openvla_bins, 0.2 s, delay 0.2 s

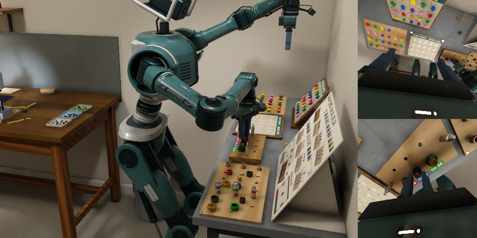R 245 59 1516, 0 94 35, -70 26 -67, 22. L 458 -314 1692, 1 93 36, -26 35 -90, 110. Base. Camera 655, -1 -93 -36

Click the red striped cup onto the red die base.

122 130 95 128 128 128 50 128 128 128 128 128 128 255 128 128 128
